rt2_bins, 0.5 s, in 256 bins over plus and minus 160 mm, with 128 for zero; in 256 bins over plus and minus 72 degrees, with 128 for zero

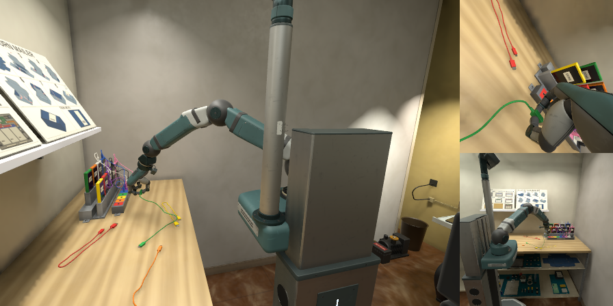R 483 549 92, 28 -26 -92, 9 96 -25, 0, tips 19 36 106, 19 56 108, 6 45 62. Base. Camera -572 438 501, 94 -27 -20, -28 -96 3

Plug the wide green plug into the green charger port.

0 161 120 74 124 128 127 255 127 124 131 127 132 130 128 128 128 128 128 128
